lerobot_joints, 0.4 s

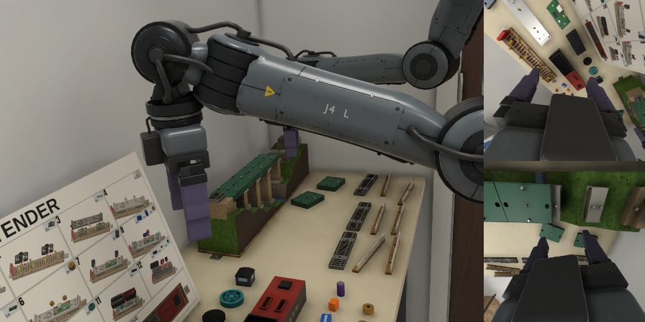R joints 16 6 20 74 10 -92 -36, 496 -434 137, 0 0 -100, 10 -100 0, 69. L joints 13 5 -5 101 15 -114 25, 489 262 265, 0 0 -100, 57 -82 0, 94. Torso joints 717. Base. Camera 237 782 516, 30 -90 -31, -95 -29 -9
{"right_j1.pos": 16.3, "right_j2.pos": 6.3, "right_j3.pos": 19.8, "right_j4.pos": 74.3, "right_j5.pos": 9.6, "right_j6.pos": -91.5, "right_j7.pos": -35.8, "right_grip.pos": 73, "left_j1.pos": 13.2, "left_j2.pos": 5.1, "left_j3.pos": -4.7, "left_j4.pos": 100.6, "left_j5.pos": 14.7, "left_j6.pos": -114.1, "left_j7.pos": 24.9, "left_grip.pos": 100, "t1.pos": 716.9, "forward.pos": 0.0, "left.pos": 0.0, "turn_left.pos": 0.0}

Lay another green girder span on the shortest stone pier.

{"right_j1.pos": 15.1, "right_j2.pos": 5.9, "right_j3.pos": 20.8, "right_j4.pos": 73.8, "right_j5.pos": 23.6, "right_j6.pos": -89.9, "right_j7.pos": -18.3, "right_grip.pos": 73, "left_j1.pos": 13.2, "left_j2.pos": 5.1, "left_j3.pos": -4.7, "left_j4.pos": 100.6, "left_j5.pos": 14.7, "left_j6.pos": -114.1, "left_j7.pos": 24.9, "left_grip.pos": 100, "t1.pos": 716.9, "forward.pos": 0.0, "left.pos": 0.0, "turn_left.pos": 0.0}
